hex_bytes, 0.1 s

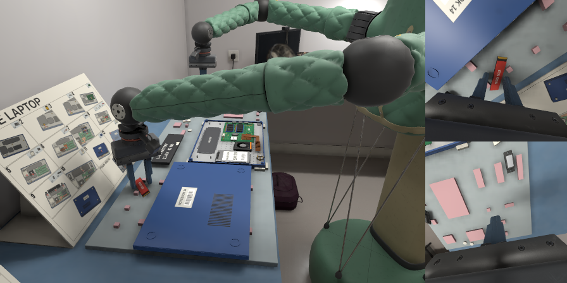R -44 342 1276, 0 100 0, -99 0 13, 0. L -195 437 662, 0 100 0, -87 0 -49, 32. Base. Camera 467, -1 44 90, 100 1 0

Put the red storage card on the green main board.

800800800800800800FEE8017FF813800800800B58800800800
